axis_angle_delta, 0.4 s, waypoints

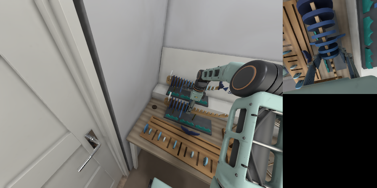R 610 70 133, 0 1 -100, 100 -1 0, 64. Base. Camera -4 173 699, 69 34 -64, 44 -90 0

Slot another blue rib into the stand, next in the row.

gripper: 7.6
base: 0.0 0.0 0.0
